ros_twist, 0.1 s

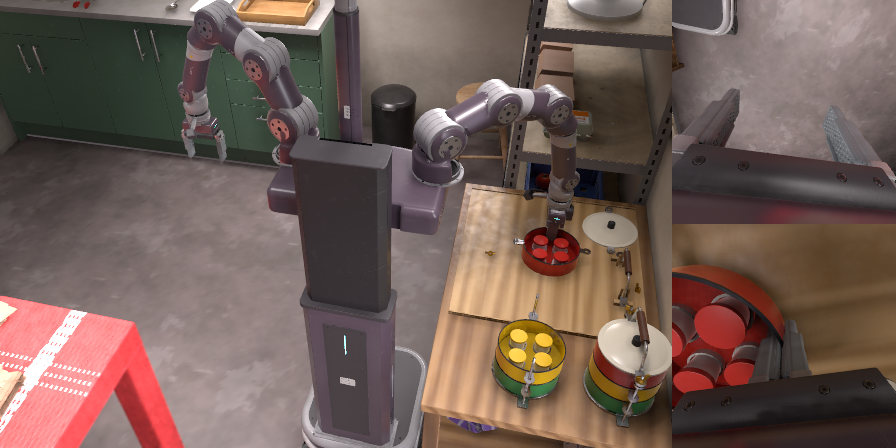R 297 -517 31, 0 0 -100, 100 0 0, 6. L 173 528 267, 0 0 -100, 0 100 0, 94. Base. Camera -1248 -347 1396, 71 24 -67, 27 -96 -5

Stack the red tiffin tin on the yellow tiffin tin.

right_twist: {linear: {x: -0.004, y: -0.005, z: 0.083}, angular: {x: 0.00, y: 0.00, z: 0.00}}
right_gripper: {position: 0.000}
left_twist: {linear: {x: 0.000, y: 0.000, z: 0.000}, angular: {x: 0.00, y: 0.00, z: 0.00}}
left_gripper: {position: 0.094}
cmd_vel: {linear: {x: 0.000, y: 0.000}, angular: {z: 0.00}}
